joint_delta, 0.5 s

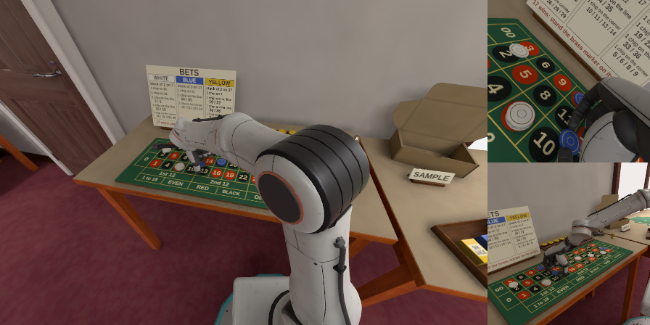R joints -38 15 101 -46 43 48, 598 346 10, 0 1 -100, 100 4 0, 19, tips 23 37 155, 25 92 157, 9 63 96, -14 58 86, -30 57 78. Torso joints 335. Base. Camera 24 156 565, 73 -1 -69, -2 -100 0

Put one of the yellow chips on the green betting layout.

R510488487518519460510t500493502i499510500m500499505r500500503l500499503 B500500500
